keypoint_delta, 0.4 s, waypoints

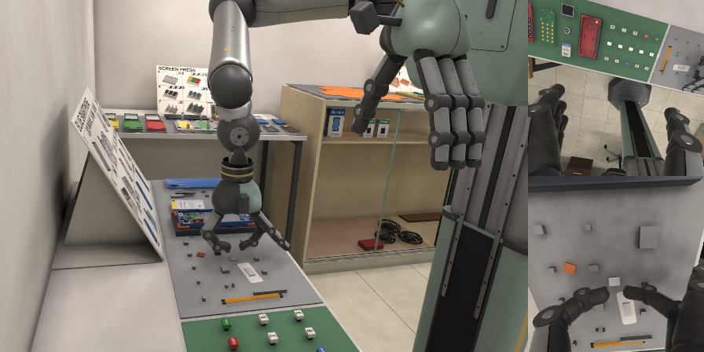R -21 399 769, 4 100 2, 94 -4 33, 15, tips 0 -17 129, 23 99 132, 0 16 131, -23 99 132. L 163 92 481, 0 100 0, -45 0 90, 126, tips 0 76 145, 23 -74 147, 0 -74 147, -23 -74 147. Base. Camera 1282, 3 30 95, 100 -9 0

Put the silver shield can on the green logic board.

R501519500502499500493500498t500500500i500504496m500501500r500504497 L500500500 B500500500
